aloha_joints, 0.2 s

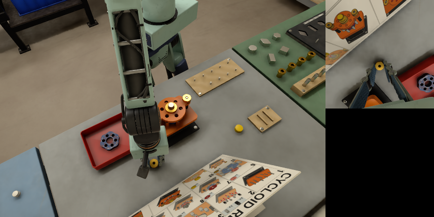R joints 57 48 11 94 -14 38 -1, 381 -402 28, 1 -1 -100, -61 -79 0, 27. Torso joints 422. Base. Camera 566 -515 682, -39 36 -85, 73 69 -4
[0.994, 0.842, 0.195, 1.649, -0.237, 0.664, -0.016, 0.20, 0.422, 0.000, 0.000, 0.000]

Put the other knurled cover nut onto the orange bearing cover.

[0.992, 0.830, 0.201, 1.648, -0.255, 0.682, -0.048, 0.01, 0.422, 0.000, 0.000, 0.000]
